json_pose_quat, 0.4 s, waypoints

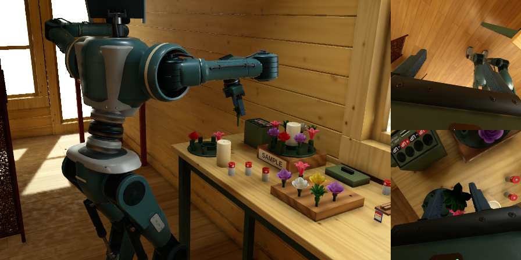R 503 -178 200, 25 -18 -95, -58 -82 0, 51. L 381 439 296, 0 0 -100, 0 -100 0, 110. Base. Camera -777 -1066 595, 71 63 -30, 67 -75 1
{"right": {"position": [0.503, -0.178, 0.200], "rotation": [0.048, 0.941, -0.300, 0.150], "gripper": 0.051}, "left": {"position": [0.381, 0.439, 0.296], "rotation": [0.000, -1.000, 0.000, 0.000], "gripper": 0.110}, "base": [0.000, 0.000, 0.000]}

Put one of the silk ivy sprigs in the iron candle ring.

{"right": {"position": [0.511, -0.119, 0.139], "rotation": [0.049, 0.941, -0.299, 0.149], "gripper": 0.049}}
